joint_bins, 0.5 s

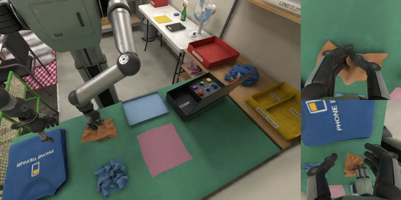R joints 92 52 -113 120 -71 -10 -24, 420 -254 158, 0 0 -100, -100 0 0, 69, tips 0 -45 145, 23 42 147, 0 42 147, -23 42 147. L joints 72 -1 -114 89 -65 -18 90, 375 -59 20, 1 -1 -100, -1 100 -1, 2, tips 0 6 142, 23 -4 145, 0 -14 146, -23 -7 145. Torso joints 834. Base. Camera 863 120 820, -55 21 -81, 36 93 0

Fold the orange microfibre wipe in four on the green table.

128 128 128 128 128 128 128 141 128 128 128 128 128 128 128 128 128 128 128 128 136 132 136 140 117 132 136 0 128 127 128 128 129 128 128 130 128 128 129 128 128 128 128 128
